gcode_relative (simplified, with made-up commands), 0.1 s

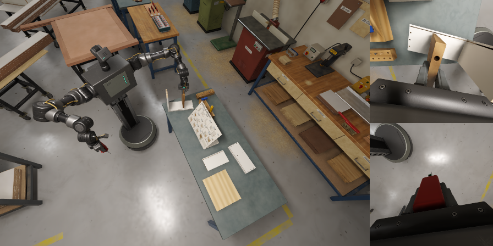R 505 -421 497, -1 1 -100, 99 -15 -1, 42. L 450 511 251, -1 0 -100, -64 -77 0, 16. Base. Camera 1166 -321 1575, -30 37 -88, 74 67 4

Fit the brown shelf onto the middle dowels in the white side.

T1 G91 G1 X0.0 Y0.0 Z0.0 A0.0 B0.0 C0.0 S32.3
T2 G91 G1 X0.1 Y0.4 Z-2.3 A0.0 B0.0 C0.0 S0.0
